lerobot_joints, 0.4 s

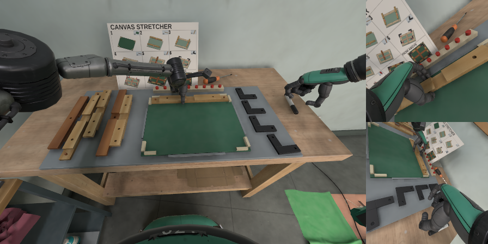R joints 45 87 -40 93 114 -64 -46, 462 -432 133, -1 0 -100, 71 70 -1, 23, tips 16 20 106, 17 73 108, 6 43 74, -10 41 66, -21 39 60. L joints 99 9 -115 71 65 -52 79, 618 -32 39, 0 -5 -100, -100 0 0, 41, tips 15 -19 124, 24 -74 125, 6 -74 125, -10 -43 56, -22 -42 51. Torso joints 292. Base. Head -3 46. Camera 114 -5 463, 64 -4 -77, -5 -100 0
{"right_j1.pos": 45.2, "right_j2.pos": 87.4, "right_j3.pos": -39.8, "right_j4.pos": 92.7, "right_j5.pos": 113.8, "right_j6.pos": -64.0, "right_j7.pos": -46.0, "right_grip.pos": 24, "right_thumb_x.pos": 16.4, "right_thumb_y.pos": 20.2, "right_thumb_z.pos": 106.0, "right_index_x.pos": 16.8, "right_index_y.pos": 73.1, "right_index_z.pos": 107.9, "right_middle_x.pos": 5.9, "right_middle_y.pos": 43.5, "right_middle_z.pos": 74.3, "right_ring_x.pos": -9.8, "right_ring_y.pos": 40.5, "right_ring_z.pos": 66.1, "right_little_x.pos": -21.4, "right_little_y.pos": 39.0, "right_little_z.pos": 60.0, "left_j1.pos": 99.2, "left_j2.pos": 9.0, "left_j3.pos": -115.1, "left_j4.pos": 70.6, "left_j5.pos": 64.5, "left_j6.pos": -51.7, "left_j7.pos": 79.1, "left_grip.pos": 42, "left_thumb_x.pos": 15.0, "left_thumb_y.pos": -18.7, "left_thumb_z.pos": 124.3, "left_index_x.pos": 23.7, "left_index_y.pos": -74.2, "left_index_z.pos": 125.3, "left_middle_x.pos": 6.4, "left_middle_y.pos": -74.1, "left_middle_z.pos": 125.0, "left_ring_x.pos": -10.1, "left_ring_y.pos": -43.2, "left_ring_z.pos": 55.8, "left_little_x.pos": -21.9, "left_little_y.pos": -41.8, "left_little_z.pos": 51.2, "t1.pos": 291.9, "forward.pos": 0.0, "left.pos": 0.0, "turn_left.pos": 0.0, "pan.pos": -3.1, "tilt.pos": 45.6}

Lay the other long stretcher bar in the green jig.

{"right_j1.pos": 45.2, "right_j2.pos": 87.5, "right_j3.pos": -39.8, "right_j4.pos": 92.8, "right_j5.pos": 113.8, "right_j6.pos": -64.0, "right_j7.pos": -45.9, "right_grip.pos": 24, "right_thumb_x.pos": 16.3, "right_thumb_y.pos": 20.1, "right_thumb_z.pos": 106.0, "right_index_x.pos": 16.8, "right_index_y.pos": 73.2, "right_index_z.pos": 107.9, "right_middle_x.pos": 5.8, "right_middle_y.pos": 43.4, "right_middle_z.pos": 73.7, "right_ring_x.pos": -9.9, "right_ring_y.pos": 40.5, "right_ring_z.pos": 66.1, "right_little_x.pos": -21.2, "right_little_y.pos": 39.0, "right_little_z.pos": 60.1, "left_j1.pos": 101.9, "left_j2.pos": 12.3, "left_j3.pos": -113.3, "left_j4.pos": 74.4, "left_j5.pos": 66.4, "left_j6.pos": -52.8, "left_j7.pos": 75.6, "left_grip.pos": 43, "left_thumb_x.pos": 15.1, "left_thumb_y.pos": -18.0, "left_thumb_z.pos": 124.2, "left_index_x.pos": 23.6, "left_index_y.pos": -74.6, "left_index_z.pos": 125.2, "left_middle_x.pos": 6.4, "left_middle_y.pos": -74.7, "left_middle_z.pos": 125.0, "left_ring_x.pos": -10.0, "left_ring_y.pos": -41.2, "left_ring_z.pos": 63.0, "left_little_x.pos": -20.7, "left_little_y.pos": -39.3, "left_little_z.pos": 57.6, "t1.pos": 291.9, "forward.pos": -0.1, "left.pos": -0.1, "turn_left.pos": 0.0, "pan.pos": -3.0, "tilt.pos": 45.5}
